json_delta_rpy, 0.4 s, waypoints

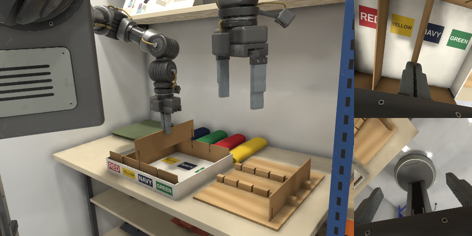R 382 -62 1151, 0 0 -100, 0 -100 0, 110. L 373 434 949, 0 0 -100, 48 -88 0, 2. Base. Camera 114 -545 1259, 28 92 -26, 95 -31 -6

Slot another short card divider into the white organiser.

{"right": {"position": {"x": -0.7, "y": 0.6, "z": 0.3}, "rotation": {"roll": 0.0, "pitch": -0.1, "yaw": 0.0}}, "left": {"position": {"x": 0.5, "y": 0.7, "z": -23.9}, "rotation": {"roll": -1.0, "pitch": 1.0, "yaw": 0.0}, "grip": 0.00}}
